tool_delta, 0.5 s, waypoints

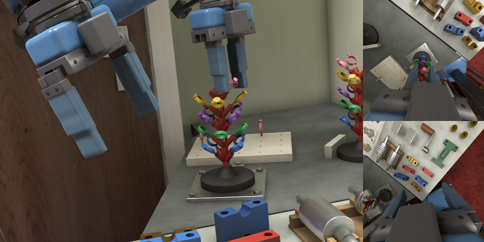R -84 137 582, 34 94 -1, -51 18 -84, 94. L 64 159 874, 5 100 -7, -82 0 -58, 28. Base. Camera 350, -3 24 97, 99 11 0

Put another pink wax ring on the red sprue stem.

L491500475504515491500 B500500500
